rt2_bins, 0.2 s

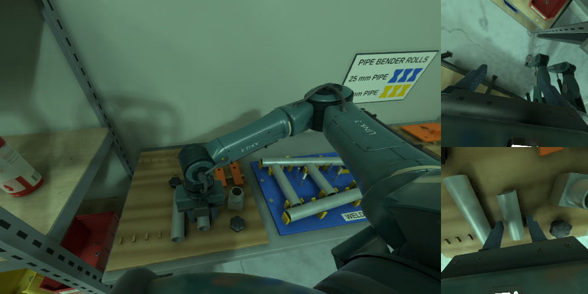R 347 -88 35, -1 0 -100, -25 -97 0, 48. L 201 421 175, 0 0 -100, 8 -100 0, 110. Base. Head -24 40. Camera 107 -34 487, 70 -31 -64, -41 -91 0

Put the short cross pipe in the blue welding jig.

0 128 128 128 128 128 128 197 128 128 128 128 128 128 0 128 128 128 128 128
